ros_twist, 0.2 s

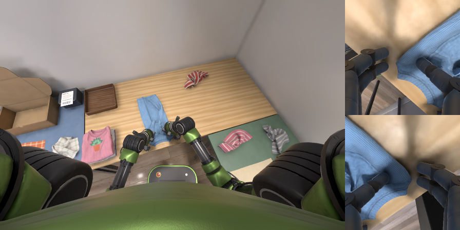R 361 5 19, 0 0 -100, -39 -92 0, 40, tips 0 -29 145, 12 28 146, -12 28 146. L 311 143 19, 1 0 -100, 89 -45 1, 39, tips 0 28 145, 12 -28 147, -12 -28 147. Base. Head 0 63. Camera 93 0 829, 45 0 -89, 0 -100 0

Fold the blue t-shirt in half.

right_twist: {linear: {x: -0.002, y: 0.002, z: -0.012}, angular: {x: -0.01, y: -0.01, z: 0.00}}
right_gripper: {position: 0.041}
right_thumb: {thumb_x: 0.000, thumb_y: -0.005, thumb_z: 0.001}
right_index: {index_x: 0.000, index_y: 0.000, index_z: 0.000}
right_middle: {middle_x: 0.000, middle_y: 0.000, middle_z: 0.000}
left_twist: {linear: {x: 0.000, y: 0.000, z: 0.000}, angular: {x: 0.00, y: 0.00, z: 0.00}}
left_gripper: {position: 0.042}
left_thumb: {thumb_x: 0.000, thumb_y: 0.009, thumb_z: 0.003}
left_index: {index_x: 0.000, index_y: 0.000, index_z: 0.000}
left_middle: {middle_x: 0.000, middle_y: 0.000, middle_z: 0.000}
cmd_vel: {linear: {x: 0.000, y: 0.000}, angular: {z: 0.00}}
head: {pan: 0.00, tilt: 0.00}
